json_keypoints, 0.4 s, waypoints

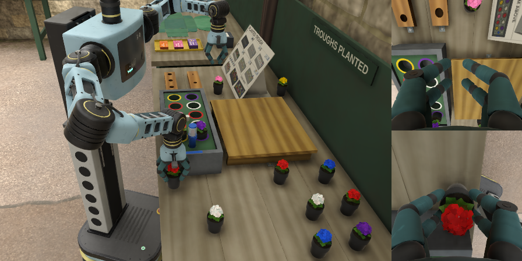R 335 -209 75, 0 0 -100, -92 -40 -1, 35, tips 19 -25 131, 19 26 131, -19 27 131, -19 -26 131. L 334 378 250, 0 0 -100, 93 37 0, 16, tips 18 16 131, 19 -16 131, -19 -16 131, -19 16 131. Base. Camera 620 -992 862, -21 78 -59, 96 28 2
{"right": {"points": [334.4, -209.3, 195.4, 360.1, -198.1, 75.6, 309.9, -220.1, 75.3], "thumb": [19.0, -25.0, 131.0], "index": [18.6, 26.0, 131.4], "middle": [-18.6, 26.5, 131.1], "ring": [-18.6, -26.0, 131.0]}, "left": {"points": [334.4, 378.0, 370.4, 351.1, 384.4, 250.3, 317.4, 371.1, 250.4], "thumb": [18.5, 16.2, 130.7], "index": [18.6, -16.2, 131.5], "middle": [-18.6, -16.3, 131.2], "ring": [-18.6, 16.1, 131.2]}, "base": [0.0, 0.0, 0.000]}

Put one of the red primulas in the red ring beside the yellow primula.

{"right": {"points": [326.0, -181.0, 305.4, 344.9, -172.3, 185.6, 308.5, -188.2, 185.3], "thumb": [18.9, -16.6, 128.4], "index": [18.6, 11.6, 126.7], "middle": [-18.6, 13.7, 127.6], "ring": [-18.6, -12.4, 127.2]}, "left": {"points": [333.7, 378.7, 370.0, 350.5, 385.2, 250.0, 316.6, 371.8, 250.0], "thumb": [18.4, 16.3, 130.6], "index": [18.6, -16.1, 131.5], "middle": [-18.6, -16.4, 131.1], "ring": [-18.6, 16.6, 131.2]}, "base": [0.0, -0.3, 0.000]}
